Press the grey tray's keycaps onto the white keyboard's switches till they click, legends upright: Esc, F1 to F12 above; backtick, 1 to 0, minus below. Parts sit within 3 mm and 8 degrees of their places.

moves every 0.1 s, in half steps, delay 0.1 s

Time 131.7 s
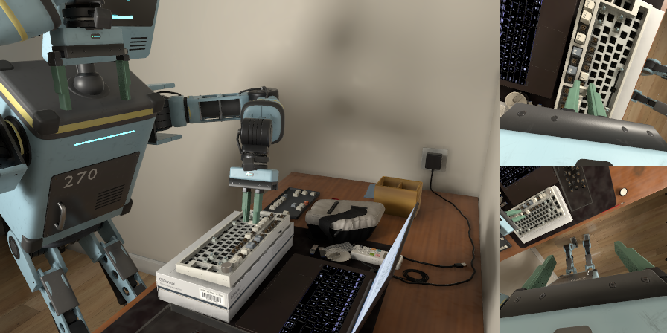C518 R430531434500600499439500421110e372513397 L496612472490595471410504544015e509554565

L500506500
L500506500
hold
hold
hold
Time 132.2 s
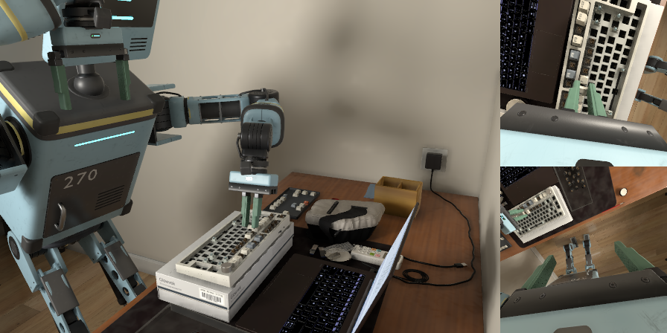C518 R430531434500600499439500421110e372513398 L496614471490595470412505547015e510555565

L502508499
L502516499
L499516498
L499512498
L500510500
L500506500499500498503
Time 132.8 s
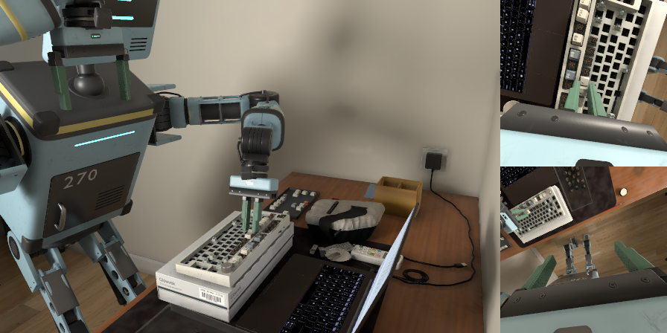C518 R430531434500600499439500421110e372513397 L496617471490595470412505546015e510557564

L502504499
hold
hold
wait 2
L499498503
L499490503
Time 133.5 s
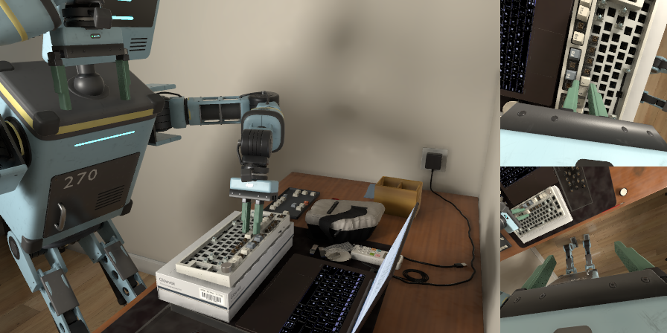C518 R430531434500600499439500421110e372513397 L496618471491595470412506546018e510557564

L501484504
L501488502
hold
hold
hold
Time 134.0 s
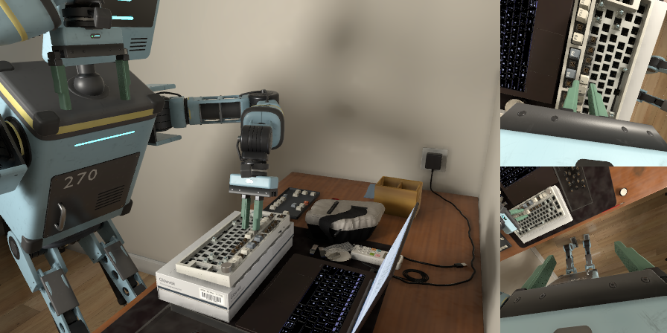C518 R430531434500600499439500421110e372513397 L496615472491595470412506546018e510556565

L500500500500502500482
hold
hold
hold
L502504499
